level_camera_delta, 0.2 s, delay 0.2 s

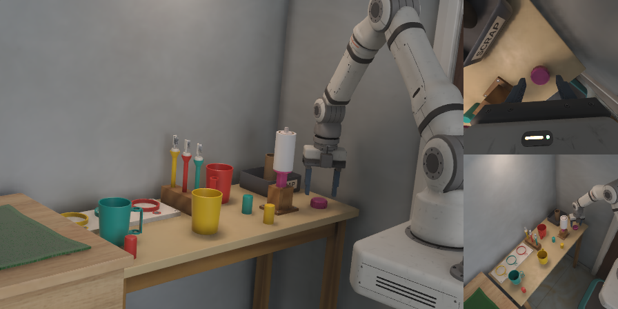R 286 599 2006, 0 100 0, 100 0 2, 62. Base. Camera 645, 2 25 97, 100 -7 0

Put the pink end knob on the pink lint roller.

R500530500 B500500500
